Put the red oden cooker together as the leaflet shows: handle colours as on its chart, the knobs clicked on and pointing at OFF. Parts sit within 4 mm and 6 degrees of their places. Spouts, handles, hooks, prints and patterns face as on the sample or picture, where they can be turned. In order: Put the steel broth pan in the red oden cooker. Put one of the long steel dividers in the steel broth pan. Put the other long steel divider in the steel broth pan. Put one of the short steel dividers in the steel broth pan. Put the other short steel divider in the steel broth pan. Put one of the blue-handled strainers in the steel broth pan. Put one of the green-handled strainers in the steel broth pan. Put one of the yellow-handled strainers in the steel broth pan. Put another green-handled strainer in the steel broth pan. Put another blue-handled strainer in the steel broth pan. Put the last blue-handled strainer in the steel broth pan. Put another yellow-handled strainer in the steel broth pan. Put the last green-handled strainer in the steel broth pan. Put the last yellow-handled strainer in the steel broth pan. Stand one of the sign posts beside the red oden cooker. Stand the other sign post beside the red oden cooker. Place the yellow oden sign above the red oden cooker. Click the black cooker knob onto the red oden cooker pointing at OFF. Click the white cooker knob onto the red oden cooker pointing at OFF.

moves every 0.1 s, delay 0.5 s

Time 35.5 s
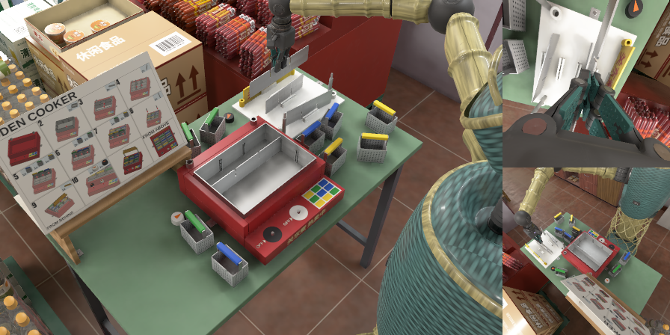C549 R524763589500600501429499570002e633686545

R490498436e491491497
R491499436e489491497
R491499436e486491497
R490498435e482490496
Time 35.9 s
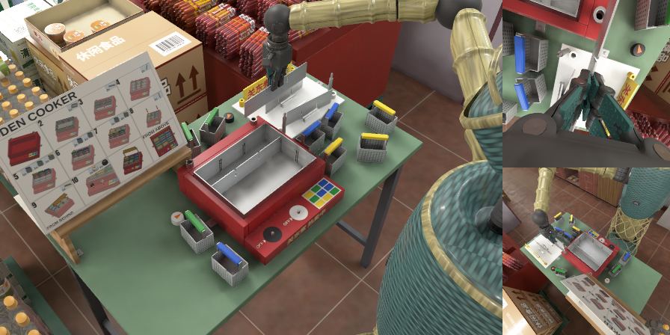C549 R520761562500600501429499571002e637682545

R490498436e479490495
R491499437e476489494
R491499437e473489493
R491499441e471490492
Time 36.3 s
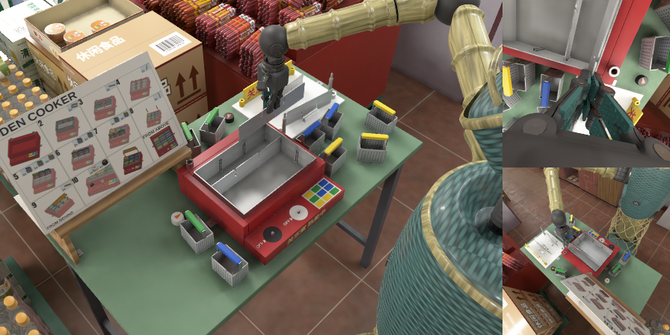C549 R516761535500600501429499571002e634678543

R493501449e475492493
R496508466
R498513483
R499510493
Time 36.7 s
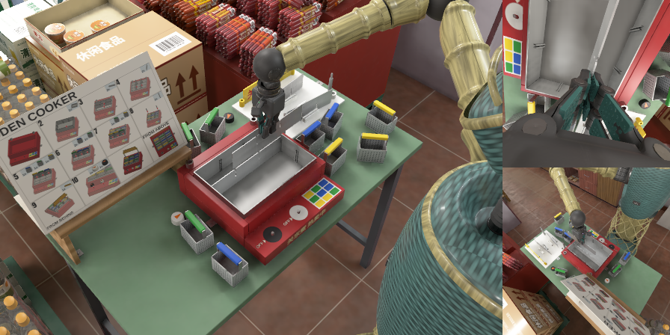C549 R512760508500600501429499571002e625673541

hold
R500499499500501500500
hold
hold
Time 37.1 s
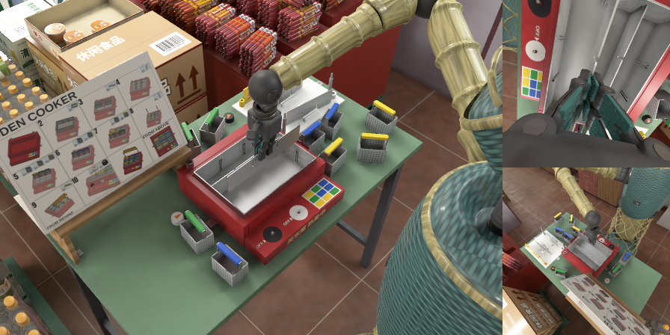C549 R510763490500600501429499571002e614670538

hold
hold
R499505499
R499512499501500500500
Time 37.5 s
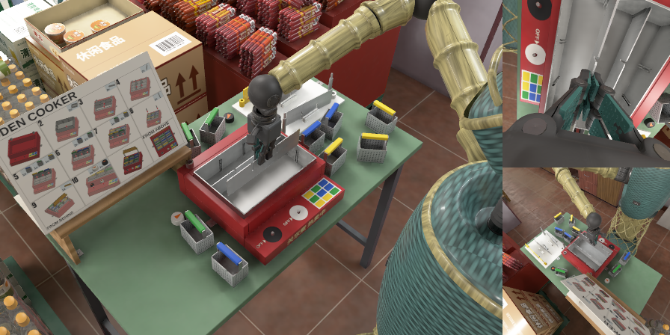C549 R509764489500600500430500571002e613670538

R499516500
R500517500e495509502
R500514499e497510503
R500512499
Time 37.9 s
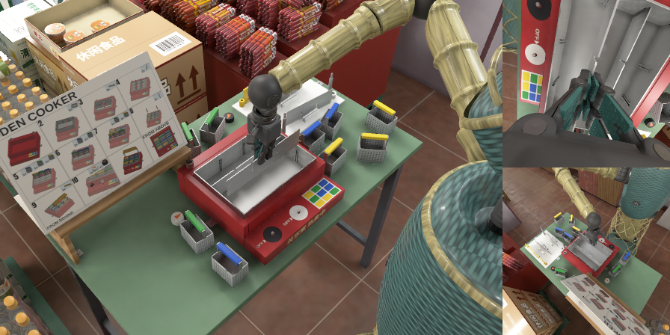C549 R509764489500600500430500571002e613670538

R500514499
R500519499
R500521500
R500520500e495511502
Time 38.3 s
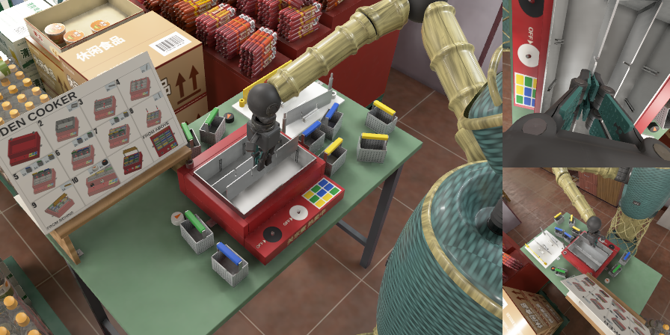C549 R509772489500600501430499571002e610673539

R500515499
R500510499
R500504500
hold
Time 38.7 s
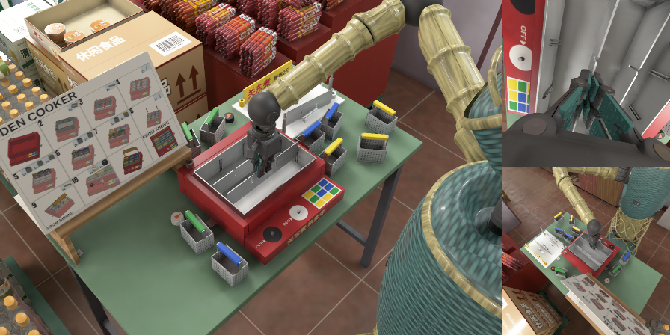C549 R509779489500600501430499571002e608676539

hold
R500500500
hold
hold
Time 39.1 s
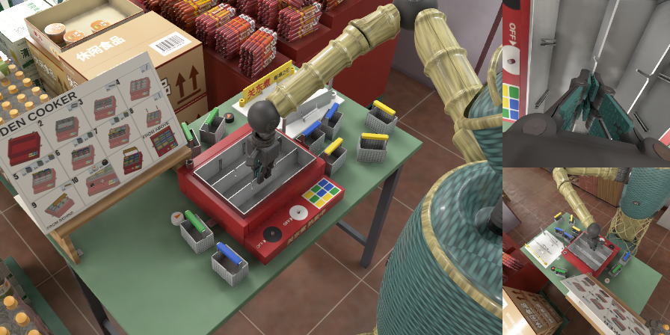C549 R509785489500600501430499571002e606679540

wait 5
R500500500500500500510
R500500500500500500509
hold
hold
R500496499
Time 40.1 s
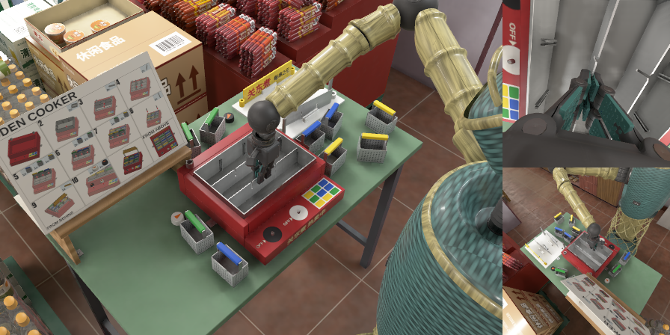C549 R509785489500600501430499571002e606679540

R500485500
R502473503
R506464512e522487501
R511463524500500500503e532491504
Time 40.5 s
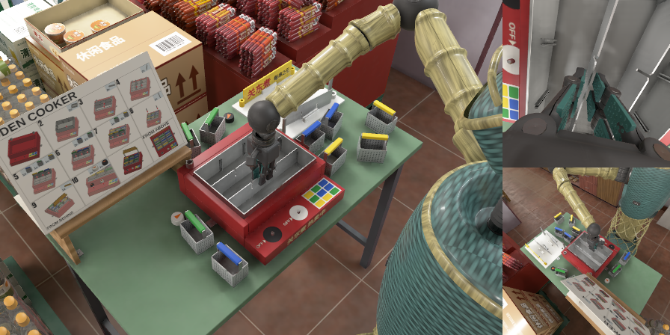C549 R509785489500600501430499571015e606679540

R519476541500501500500e541499507
R524491553500502500500e545505508
R527502557500503499500e544511508
R527505558500503499500e542514507
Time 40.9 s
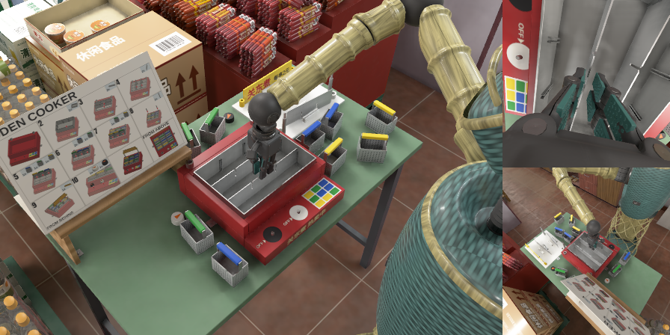C549 R510777490500600501430499571015e609676539

R527506558500503500500e540515505
R527506559501503500500e539515504
R527505559501504500500e534514502
R527506559501504499500e530513501
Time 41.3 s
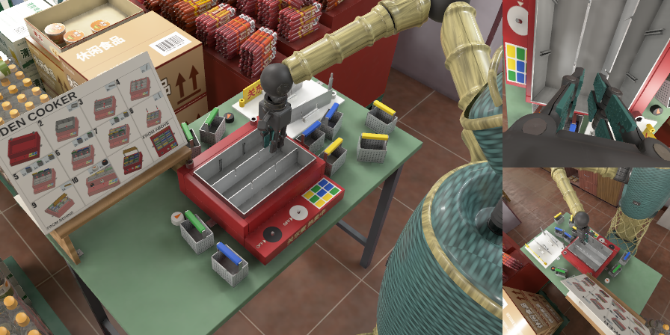C549 R518768509499600501431499573018e626675542

R527506558501503499500e527511500
R527505559501503500500e523512500
R527505558500503500500e520512500
R526508557500503499500e516512500
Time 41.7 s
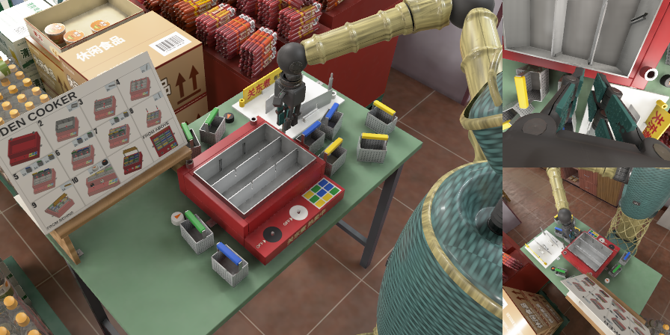C549 R530771535499600500435499576018e644681544

R523514550501502499500
R518519540
R510523523
R504522509
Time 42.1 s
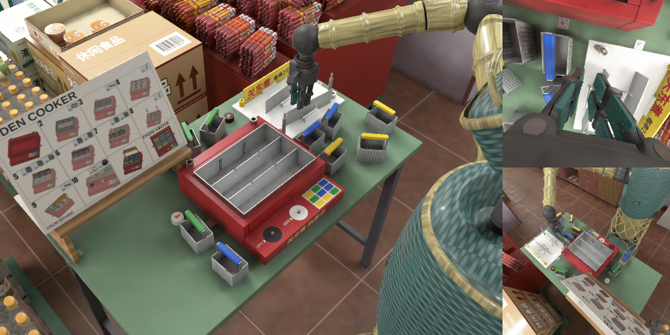C549 R542773561499600500439500579018e657687544

R500514502
hold
hold
hold
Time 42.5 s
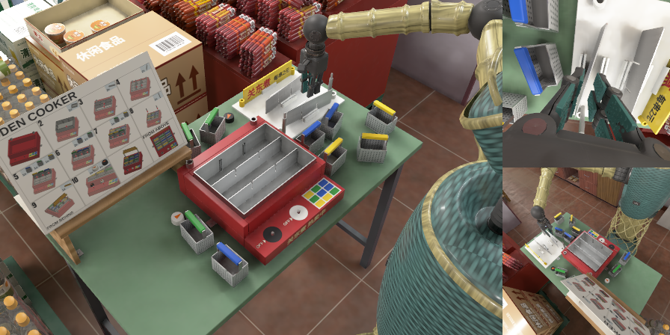C549 R551780581500600499441501580018e662692545

hold
hold
R499499499
hold
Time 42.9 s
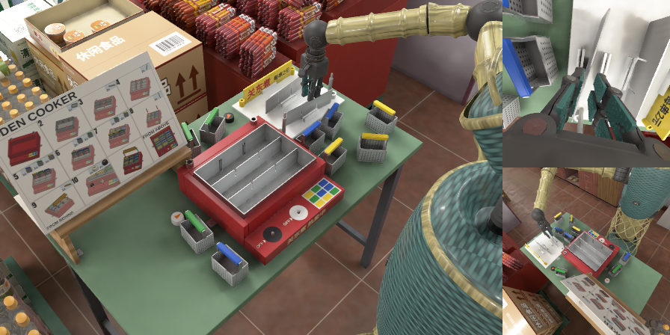C549 R552785582500600500440500580018e661693545

hold
R499501499
R500511498
R500520498e498510502
R500523499e497510502
R500521500
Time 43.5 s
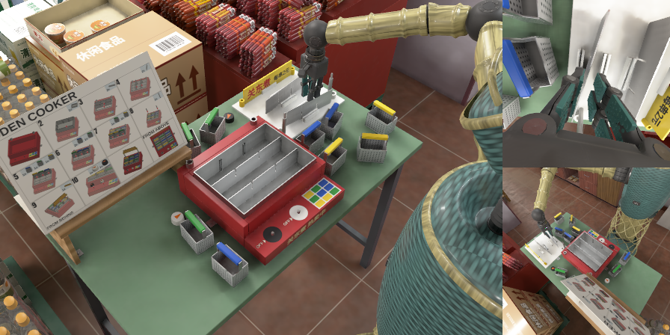C549 R552785582500600500440500580018e661693545

R500512499
hold
hold
R500499499500501501482
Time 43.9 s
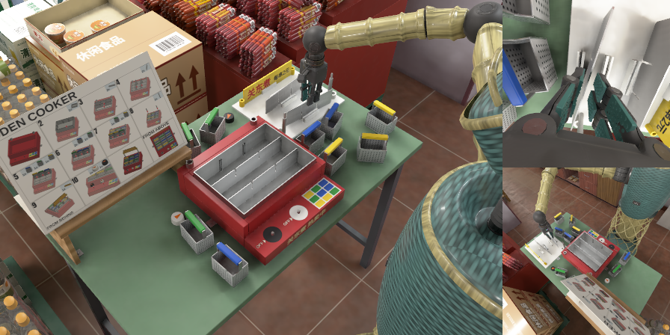C549 R552791582500600500440500580018e660695545

hold
R499499499500500500500
R499499499
hold
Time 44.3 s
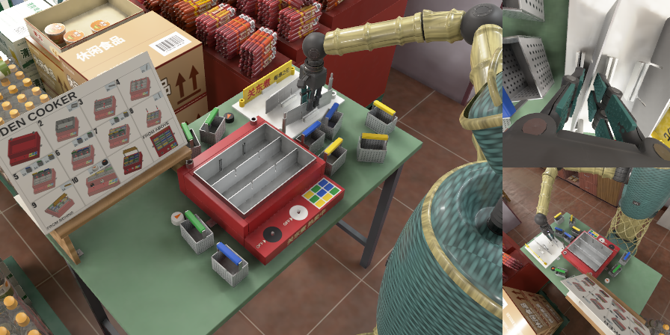C549 R552795582500600500440500580018e659697546

hold
hold
R500486500
R500472499
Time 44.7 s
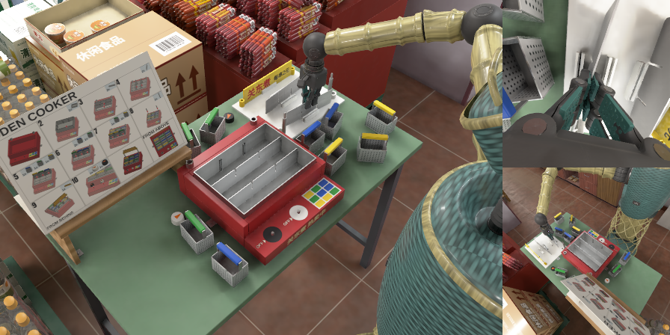C549 R552795582500600500441500581001e659697546

R499455499e508489497
R499445498e509486496
R495443492e505483496
R489447482e502483496
R480461468500505499500e493485498
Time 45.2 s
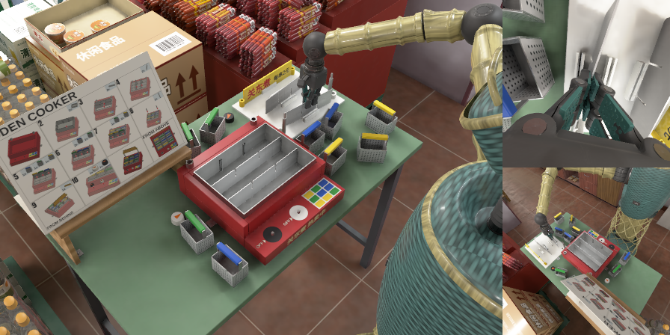C549 R552794582500600500441500581001e659696546

R474476457500511499500
R470489451500518500500
R468496447499524500500
R468500446499527500500e472487500
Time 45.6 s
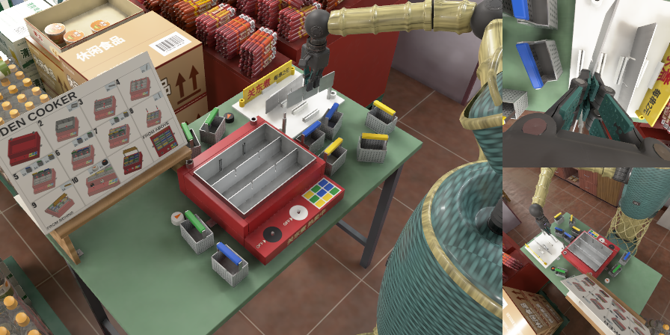C549 R551772581499600500441499581001e663690544

R468501446499528500500e469487499
R468501447499528501500e467486498
R468500447499528501500e464484496
R468500446500528500500e461484495
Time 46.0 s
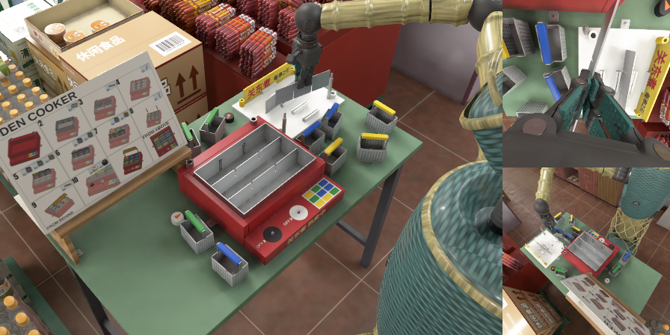C549 R541760564500600501455499589001e658683543

R468500447500528500500e459484493
R468500447499528500500e456482490
R468500446499528500500e455483488
R467499446499527501500e454484486
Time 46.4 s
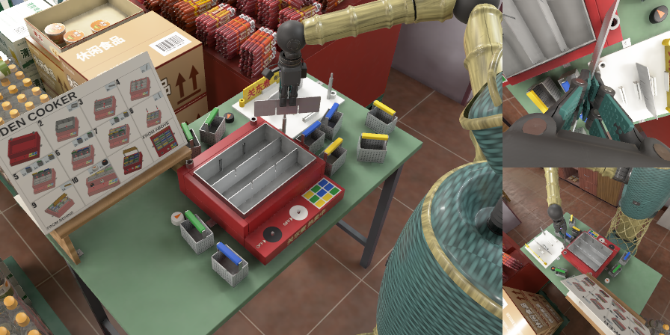C549 R527761541500600501495499600001e644676543

R468500447499525501500e455484484
R471501452500519500500e456487483
R476503459500512500500e462492485
R484508473499506500500
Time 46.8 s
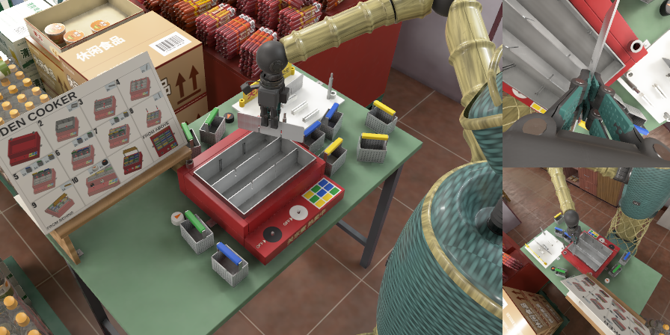C549 R513761518501600501537499593001e626668539

R492512487499502501500
R497509496
hold
hold
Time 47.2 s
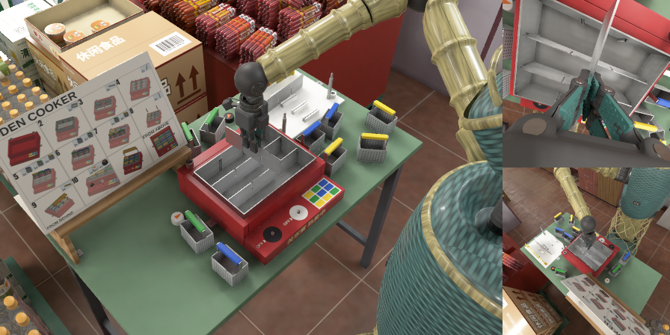C549 R500761495501600501567499574001e605662533

hold
R500500500
hold
hold
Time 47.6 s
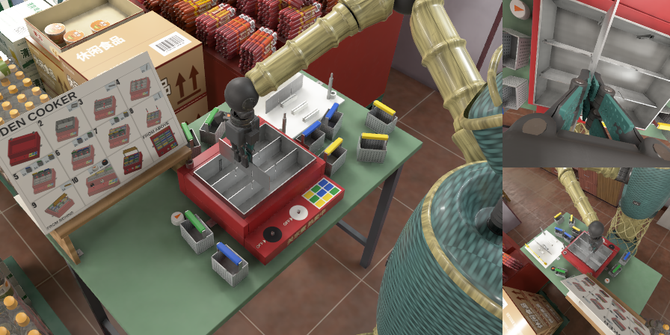C549 R495766487500600500571500570001e597662530

hold
hold
hold
hold
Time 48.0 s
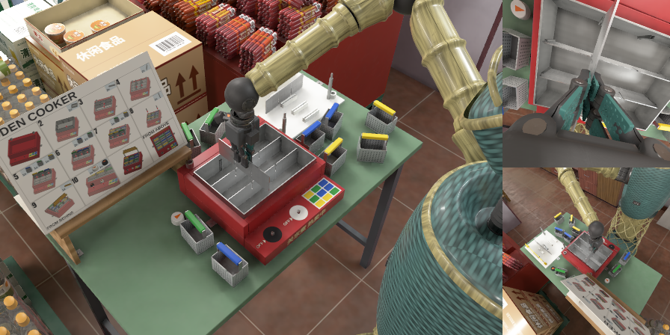C549 R495766487500600500571500570001e597662530

R501500500
hold
R500499500
hold
R500500499
R500505500
R499510500501500501500
R499512500e497507502
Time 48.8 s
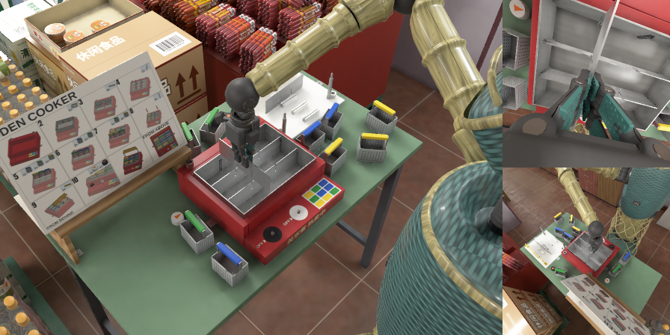C549 R495766488500600500571500570001e597662530

R500510500
R500509500
R500508499
R500509499
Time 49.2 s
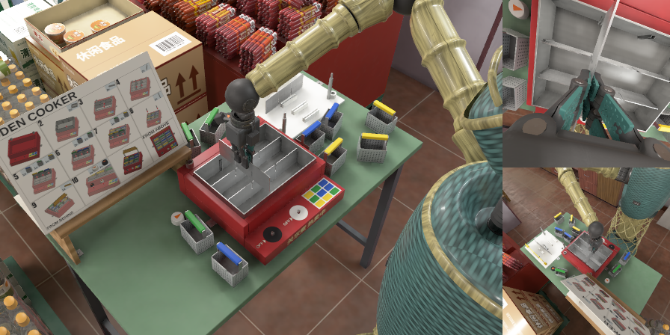C549 R495767488500600500571500570001e597662530

R500511499
R501515500
R500519500e495511503
R500520500
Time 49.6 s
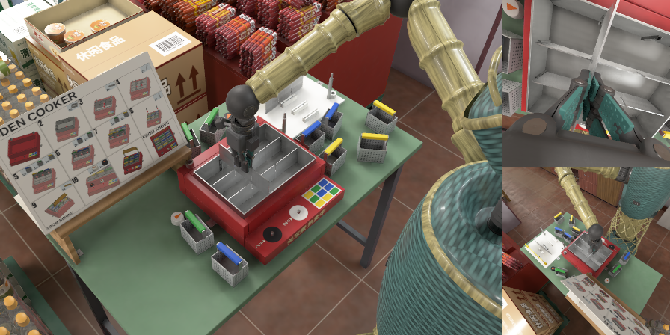C549 R495772488499600501571500570001e596664531

R500519500
R500514500
R500509499
R500504499
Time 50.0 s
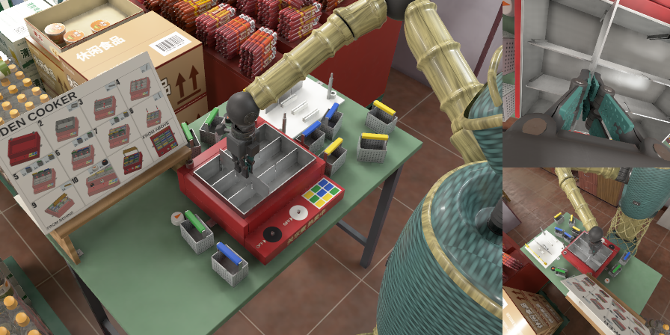C549 R495778488499600501571500570001e594666531

hold
hold
R500500500
hold
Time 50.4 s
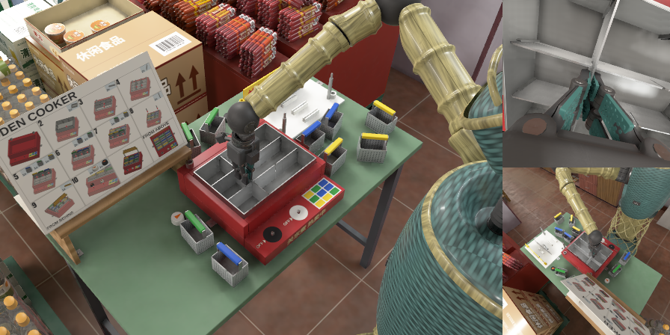C549 R495786488499600501571500570001e591670531

hold
hold
R500500499500500500510
R500500499500500500509
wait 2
R500495500
R500483500
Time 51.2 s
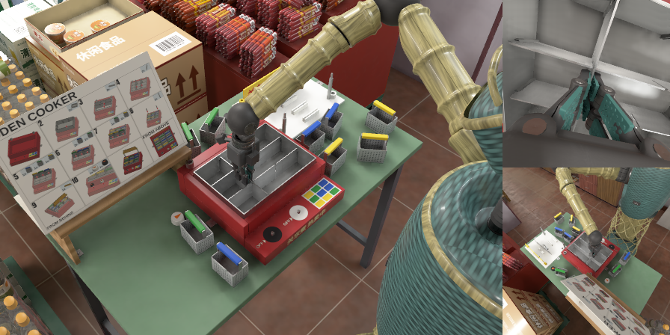C549 R495786488499600500571500570002e591670531

R500473502e510488499
R502470506e514489501
R506476516500502500503e518493504
R510488534500506500500e525498508
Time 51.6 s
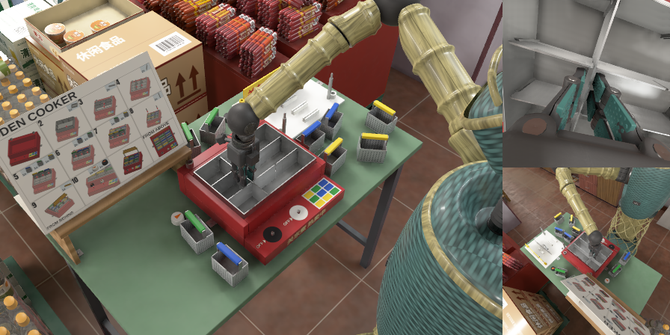C549 R495786488499600500571500570015e591670531

R515498548500511499500e529504511
R518501556500519500500e532506512
R518501559500525500500e532504510
R519500559500527500500e530503508
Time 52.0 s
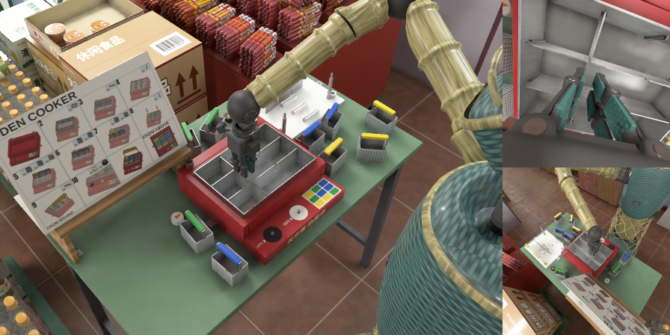C549 R496775490499600501571500570015e595666531

R519500559500527500500e527504507
R518501559501528499500e524506507
R519502560501528499500e521507506
R519501559500528500500e519504504
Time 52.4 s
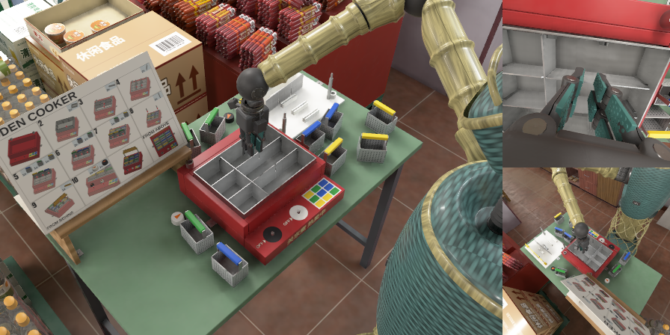C549 R503774511499600500585500552018e608667536

R518500558500527500500e516505504
R518500559501527500500e513507504
R518501560501528500500e510507503
R518501559501527500500e507507503
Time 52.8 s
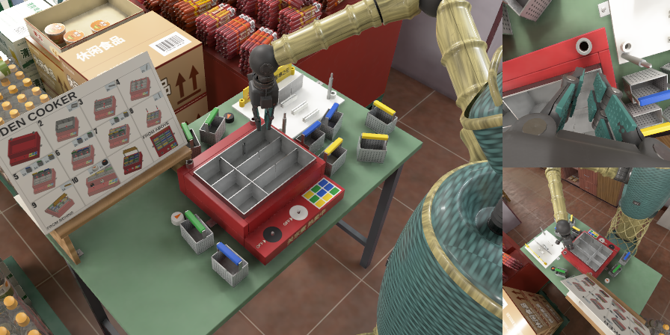C549 R511774537500600500599500513018e620669539

R519500558501526499500e504508503
R518500558501523499500e501509503
R517504554501519500500e498510503
R514511544501511500500e496512503
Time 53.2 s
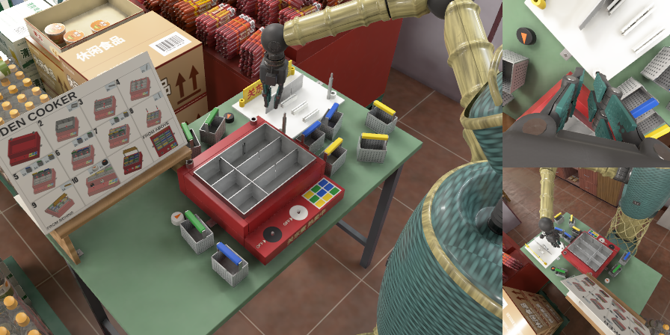C549 R519774564500600499596500471018e628672541

R509518529501504500500e494515504
R504522515e494513503
R501520504e495509502
R499511499e498505501
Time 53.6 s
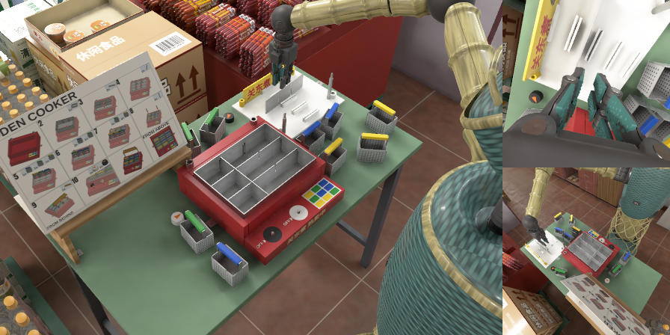C549 R527775590500600499578500438018e630676543

hold
hold
hold
R500499499
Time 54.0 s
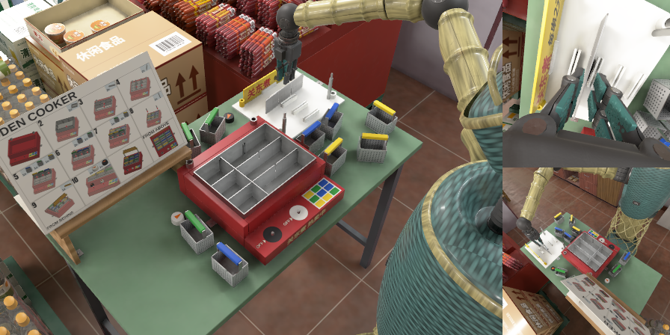C549 R531783601500600499574500433018e628682544

hold
hold
hold
R499509498
R499520498
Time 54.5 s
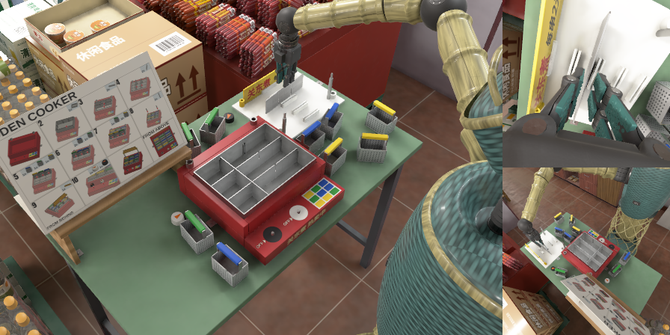C549 R531785601500600500574500433018e627683544

R500525498
R500521499
R500511499
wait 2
R500500499500500500482
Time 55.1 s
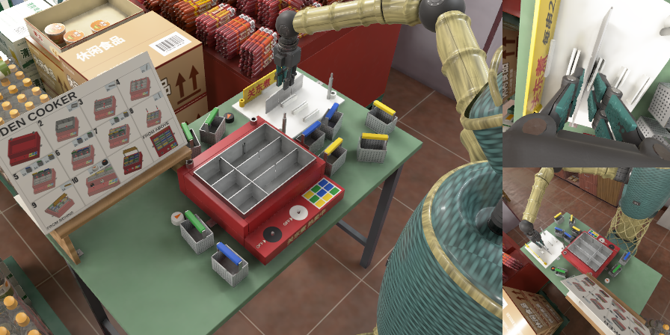C549 R531789601500600500574500433018e626685545

hold
hold
hold
hold
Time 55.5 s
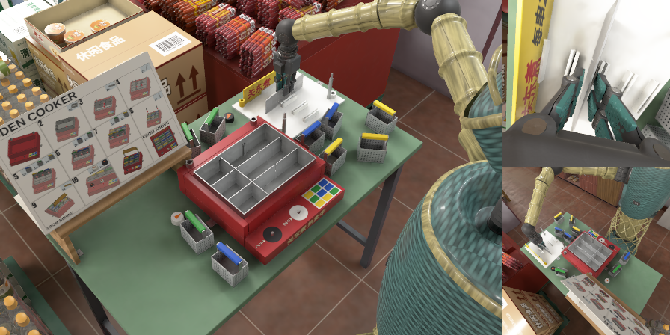C549 R531795601500600500574500433018e624687545

hold
R499486499e505497500
R499471499e508489498
R499455497e510481496
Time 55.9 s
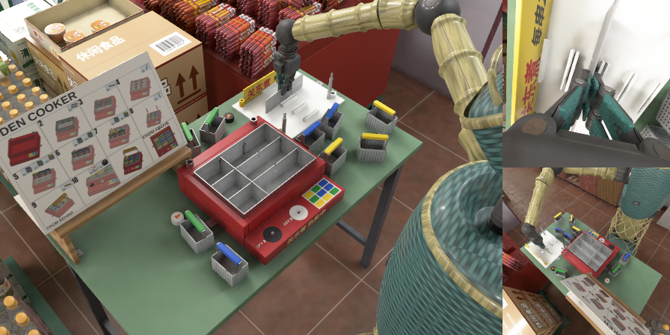C549 R531795601500600500574500433002e624687545

R499445492e512476495
R496447479500498500500e513474494
R493457465500495500500e512474493
R491473453500486499500e511481494
R489485446499477499500e508488496
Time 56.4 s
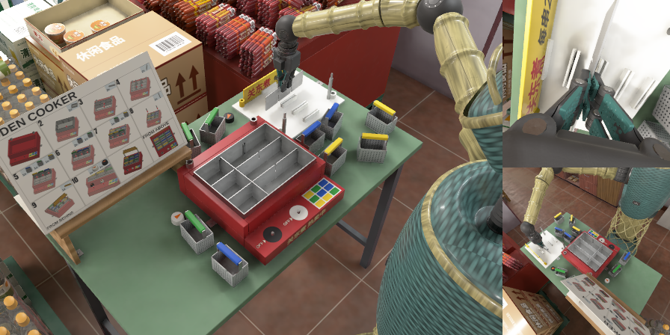C549 R530790601500600500574500433001e626685545

R489494443499472499500e506492497
R489496443499470500500e504493498
R489497443499469500500e501494498
R489496443499468500500e498495498
